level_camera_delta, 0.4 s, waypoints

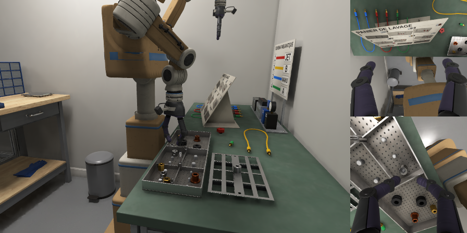R -1 280 730, 0 100 0, -70 0 71, 31, tips 0 -24 146, 0 23 146. L 237 -139 1246, 0 100 0, -16 0 -99, 126, tips 0 75 146, 0 -74 147. Base. Camera 1218, 0 25 97, 100 -1 0

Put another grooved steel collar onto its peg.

R497497521500552500501t500500500i500500500 L500500500500500500500 B500500500
